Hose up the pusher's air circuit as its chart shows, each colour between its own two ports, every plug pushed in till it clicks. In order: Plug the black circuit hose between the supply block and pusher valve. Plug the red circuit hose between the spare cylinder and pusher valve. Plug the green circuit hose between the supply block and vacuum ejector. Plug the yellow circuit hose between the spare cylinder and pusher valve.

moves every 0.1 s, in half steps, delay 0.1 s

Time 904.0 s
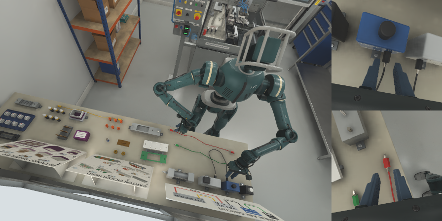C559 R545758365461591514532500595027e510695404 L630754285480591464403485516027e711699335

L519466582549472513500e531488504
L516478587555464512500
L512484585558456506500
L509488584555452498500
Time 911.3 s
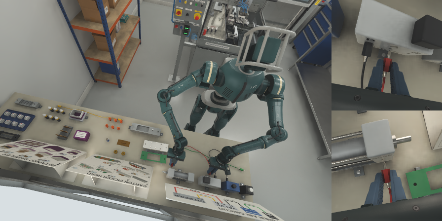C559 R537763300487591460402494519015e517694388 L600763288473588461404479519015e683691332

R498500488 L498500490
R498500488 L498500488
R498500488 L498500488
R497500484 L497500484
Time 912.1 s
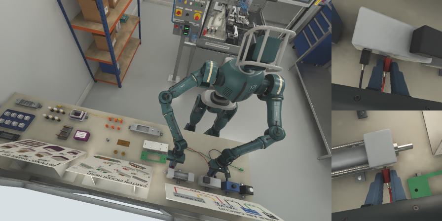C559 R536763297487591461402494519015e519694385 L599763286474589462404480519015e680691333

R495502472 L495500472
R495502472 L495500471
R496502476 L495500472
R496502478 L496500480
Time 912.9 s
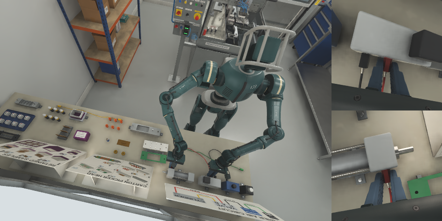C559 R536763295486591462402493519015e519694385 L599763284473588462404480519015e680692332

R500502502 L502500502
R503500504 L503500504
hold
hold
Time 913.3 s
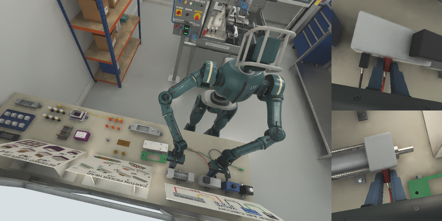C559 R536763295486591460402494519015e519694386 L599763284473588461404479519015e681691332

L500498502500500500500
hold
hold
hold
L500498502
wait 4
R501500504500500500512 L500498502500500500512
hold
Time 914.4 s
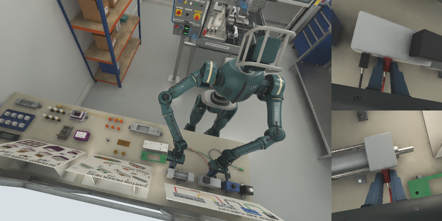C559 R536763295486591460402494519015e519694386 L599763284473588461404479519015e681691332

R501500504
hold
R501490506 L505490503
R505466515 L511468516
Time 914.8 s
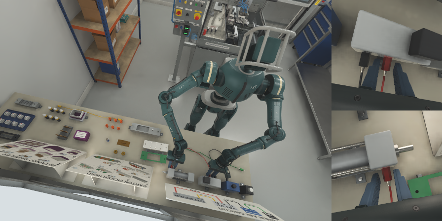C559 R536763296486591460402494519027e518694386 L599762285473588461404479519027e682691332

R509448529500510500500 L527450525500490498500
R516446542500528500500 L552442527501474496500
R521456545498546500500 L571450523505458495500
R522474545498560500500 L584464517507444493500
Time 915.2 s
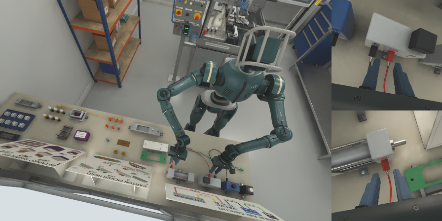C559 R539753303481590462405494532027e515690390 L607752290479588458402481507027e691683330

R522488545498566500500 L590478514508434490500
R522494545498568498500 L592486513508432490500e522478498
R525496546496568499500 L592496515506432491500
R525500546496568501500 L592508515506432491500
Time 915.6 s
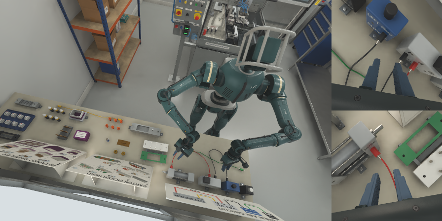C559 R544750313465590473432495573027e518692386 L626747293505591459409487461027e697679330

R525508546498568500500 L590522516508432490500
R525516546498568500500 L591532518508432490500
R527520546498568500500e522520478 L585536519506436491500
R529522547498568500500e521522482 L574532517506444491500
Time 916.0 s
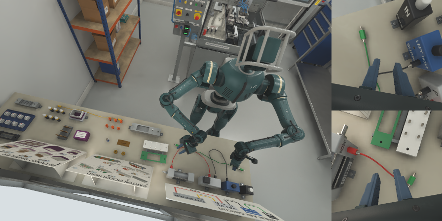C559 R549752323456589491476497597027e523697382 L645752297528592472439495421027e702683330

R526522544498562500500e517508483 L559526511505456493500
R523522538498556500500e511494484 L545520510503466495500
R518516531498546500500e506486487 L528514507503478495500
R515512524498536498500e502484489 L513506504502490498500
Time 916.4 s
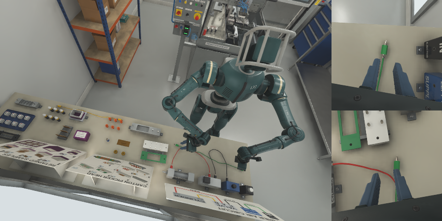C559 R554756332456589510519499598027e525697378 L657757299539591485465499406027e705686331

R509508515498524498500e501488494
hold
R502500502
hold
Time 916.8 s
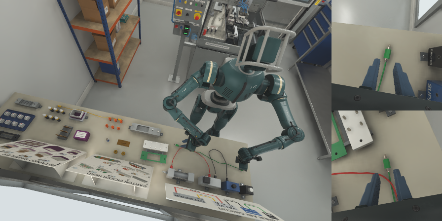C559 R556758335458589515533500594027e525695377 L658758299540591486467500405027e705686331

hold
R494516501 L504516497
R487532505 L509530494500502500500
R481542508500502500500 L515542491
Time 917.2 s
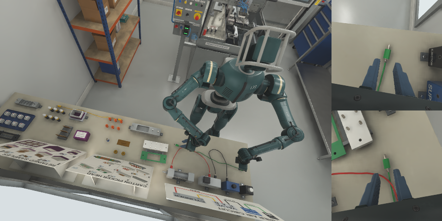C559 R555761335458589515533500594027e525697378 L659761299540591486467500406027e705688331

R479544508 L519546490500502500500
R481542508 L517542493
R483536507 L515536495
R487526505 L511526496
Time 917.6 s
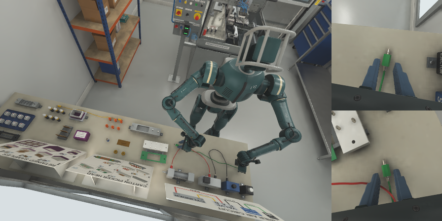C559 R551770337458589515534500594027e524700381 L662770297539591486466500406027e706692332

R491520504 L509520496
R496510501
L502504500
hold
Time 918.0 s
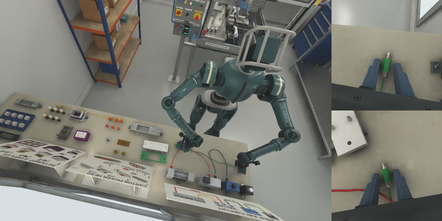C559 R549772337458590515534500594027e524701382 L664772297539591486466500406027e706694333

R500500500500500500473 L500500500500500500473
hold
hold
hold
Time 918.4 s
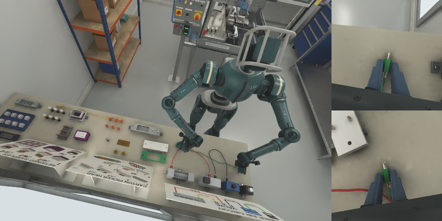C559 R549772337458590515534500594015e524701382 L664772297539591486466500406015e706694333

hold
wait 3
R507490525 L503490526e514488499
R512478555 L508478553e531480500
R517466582 L513464581
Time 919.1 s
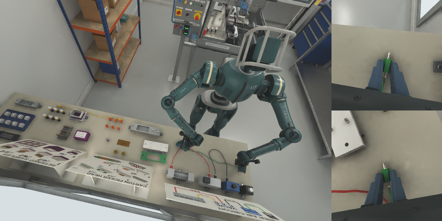C559 R551769345458590514533500594015e522700384 L665769304539591485466499406015e709692332

R524458597e470482538 L518458598500502500500
R535450599502492500500 L526450605502508498500
R547446587500480500500e486478513 L534446595502518498500
R562454525498458498500e512466463 L541452545502534498500
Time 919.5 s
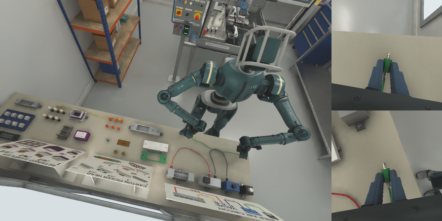C559 R558760363457590511526501596015e516696391 L669760323538591482459499409015e720687335

R572464458498438498500e537460424 L545464492502550498500
R576470419498428498500e548470420 L545474457504558497500
R577474411498426498500e548478432 L543474447502560498500
R577474411495426497500 L539472448502558498500
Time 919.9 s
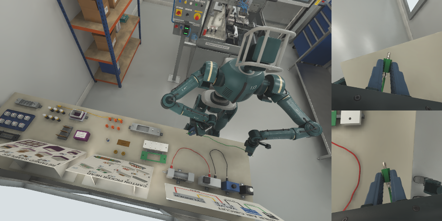C559 R574753350459590488476503597015e525689376 L679753318529591470426501433015e734679340

R579474412495426497500 L539474448499558496500
R581476412495426497500 L539476448500560498500
R581474412493426497500 L541474448502562498500
R581474412493428495500 L542474450502560498500
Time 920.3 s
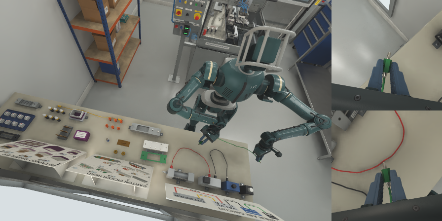C559 R594747329477590464424507565015e534684367 L689747305513591460403504477015e748674350

R584476413495428495500 L538476452500560498500e550482552
R590482412495432495500e532496476 L534484453500554498500
R596492415495440493500e544506472 L527498456500546498500
R603514420494460491500e564516464 L516516465500532500500
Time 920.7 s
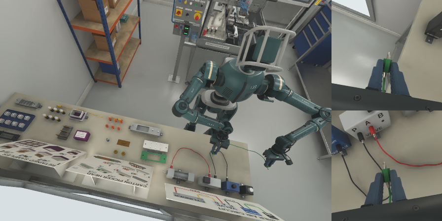C559 R611744313497590456404511528015e542683361 L695744296500590457401505510015e755672359

R608534425494480487500 L505530473500518500500
R609548431495492485500 L496542478500508500500
R601552432497498486500 L490544479
R583554432498500488500 L489538472500500502500
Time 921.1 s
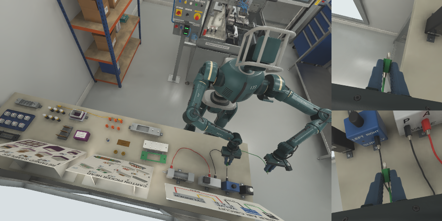C559 R634753298509588454404520518015e562690353 L694752291496591458402504519015e753674356

R559552434496502491500 L489530461
R526544444 L488516459
R502534457 L489506463
R492520477 L494500477
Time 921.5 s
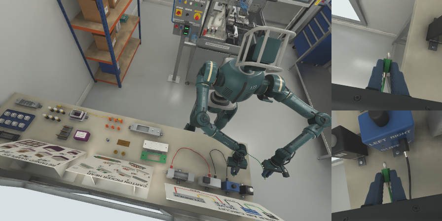C559 R642762286513587452404523518015e574696352 L692756283495591458402503519015e748676350

R495508493
hold
hold
hold
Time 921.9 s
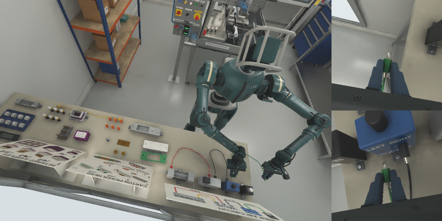C559 R641763285513587452405524518015e574697353 L692756282495591458402503519015e747676350

R500500498
R499500494
R499500492502500498500
R498500490
R496500489
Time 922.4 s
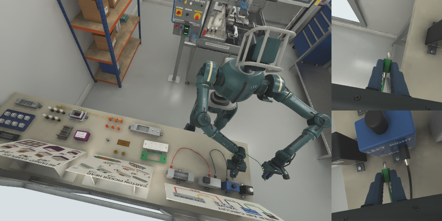C559 R641763283513587453405525518015e575697353 L692756282495591458402503519015e747676350

R498500488
R498500488
R498498488
R498498488
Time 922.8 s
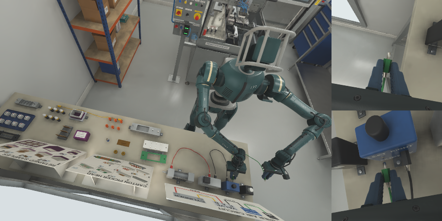C559 R640763281513587453405525518015e576697352 L692756282495591458402503519015e747676350

R498500490
R498500490
R498500490
R496500489
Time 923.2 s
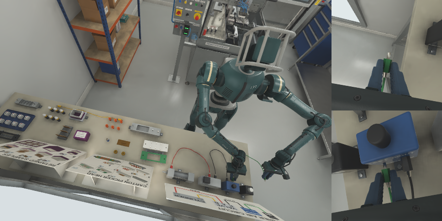C559 R640763279513587453405525518015e578697352 L692756282495591458402503519015e747676350

R495502485
R495502483
R495502483
R494502481
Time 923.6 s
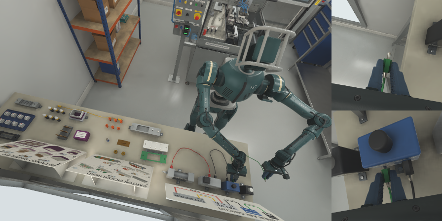C559 R640763277514588454405525518015e579697352 L692756282495590458402503519015e747676350

R494502477
R493502473
R493502473
R494500477
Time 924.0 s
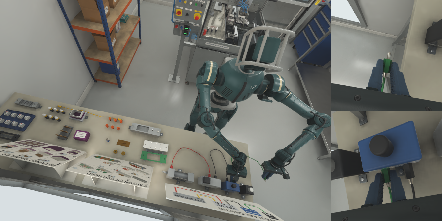C559 R640763276514588455405524518015e581697352 L692756282495590458402504519015e747676350

hold
R494500481
R495500487
R496500491
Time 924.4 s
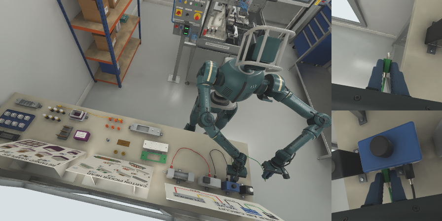C559 R640763276514588455405524518015e580697352 L692756282495590458402503519015e747676350

R497500494
R500500500
R500500502
R501500504
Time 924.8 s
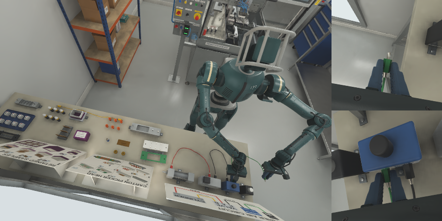C559 R640763276514587453405525518015e579698352 L692757282495591458402503519015e747676350

hold
hold
R501500504500500500512
hold
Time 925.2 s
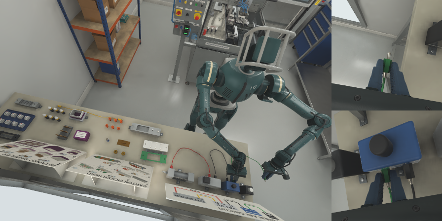C559 R640763276514587453405525518015e579698352 L692757282495591458402503519015e747676350

hold
hold
R498496502 L494500501
R496478513 L472504503502500502500
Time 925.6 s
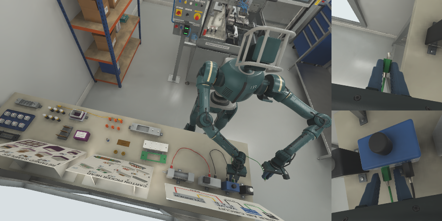C559 R640763277514587453405525518027e578697352 L692756282495591458402503519015e747676350

R490458524502502502500e467470496 L444508506503500504500
R477448539506506501500e451462497 L418512509501500504500
R461452554512510498500 L402514510501500506500
R436468573524522498500 L400516508501500506500e435512459
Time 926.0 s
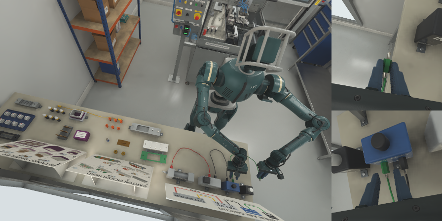C559 R636754283512588454405524521027e568691352 L678759283493591459402501519015e738678343

R416482585534532498500 L411516502501500506500e439510465
R411490592536538499500 L437516491
R410492594535544502500 L465516484
R410486594532550506500 L485508486500500502500
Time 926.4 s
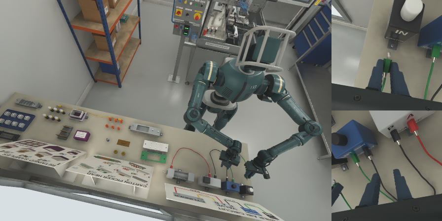C559 R619750301504596473414517548027e552688357 L662762283490591460402498519015e727681337

R410488594528556509500
R409488592523560512500e441482531 L500498500
R409490590519564515500
R412492585512564518500
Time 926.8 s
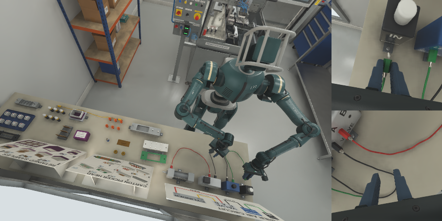C559 R599747320491599492441501581027e538685363 L661763281489591460402497519015e727681337

R412492583506564521500
R413492579500564524500
R418492572496560525500 L500500500
R426490564495554525500e463482533
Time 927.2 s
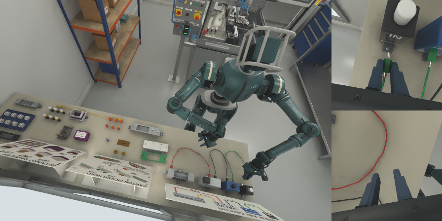C559 R580745338474597502484494599027e528685372 L661763281489591460402497519015e727681337

R435490557495544525500e474466523
R449490544494532523500e484460513
R467492529497522517500e493468505
R483496515499512508500e498486502
